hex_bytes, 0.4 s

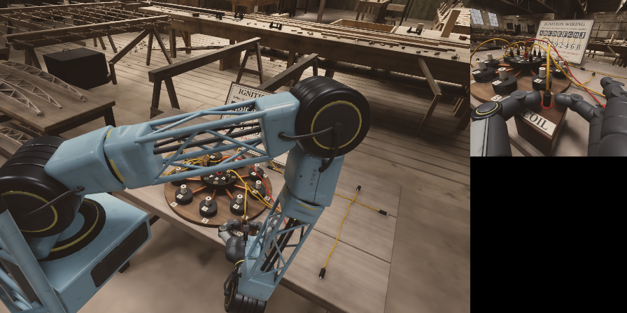R 75 683 622, 4 15 99, 100 -1 -4, 21, tips 0 -25 157, 30 103 172, 0 20 160, -30 103 171. Base. Camera 1621, 3 56 83, 100 -6 0

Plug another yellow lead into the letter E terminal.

7E67FA80B80A41E814D0580081C80580089478D8007ED80080088779D800800800
